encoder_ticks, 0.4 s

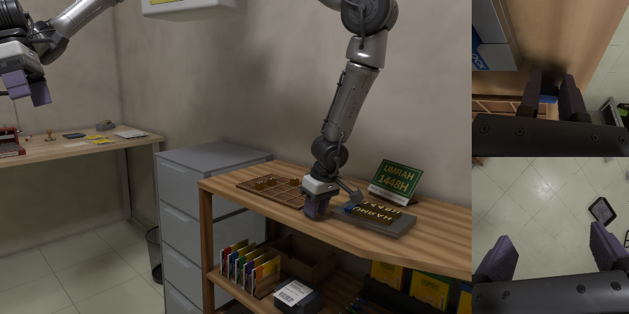R joints 46 21 -59 90 -120 82 -80, 517 -33 1203, 0 35 -94, 72 65 24, 94. L joints 10 62 -98 79 50 -9 -69, 65 454 885, -8 -19 -98, 91 -41 0, 25. Torso joints 716. Camera 889 738 1260, -81 -53 -26, -55 84 0
2566,2285,1378,3074,686,2985,1142,94,2157,2756,933,2951,2616,1949,1259,25,716

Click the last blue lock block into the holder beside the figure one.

2566,2286,1378,3074,686,2985,1142,94,1901,2834,1252,3124,2263,1780,1508,0,716
